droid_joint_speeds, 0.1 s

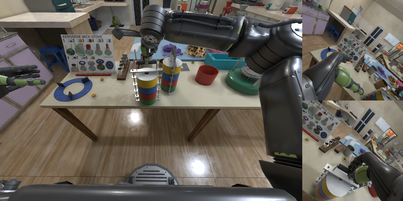R joints 111 15 -92 90 64 -76 74, 564 32 300, 21 2 -98, 97 11 21, 11, tips 15 34 125, 24 61 125, 7 60 125, -10 40 66, -21 40 59. L joints 1 46 58 139 72 -85 88, 370 379 347, 69 -65 -31, -68 -74 4, 96, tips 15 12 123, 21 -106 124, 4 -106 125, -13 -107 122, -28 -104 102. Torso joints 337. Base. Camera 99 3 542, 65 1 -76, 1 -100 0

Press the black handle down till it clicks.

[0.00, 0.00, 0.00, 0.00, 0.00, 0.00, 0.00, 1.00, 0.000, 0.000, 0.000, 0.000, -0.013, -0.001, 0.000, -0.012, -0.001, 0.000, 0.000, 0.000, 0.000, 0.000, 0.000, 0.00, 0.00, 0.00, 0.00, 0.00, 0.00, 0.00, 0.00, 0.000, 0.000, 0.000, 0.000, 0.000, 0.000, 0.000, 0.000, 0.000, 0.000, 0.000, 0.000, 0.000, 0.000, 0.000, 0.000, 0.000, 0.000, 0.00]
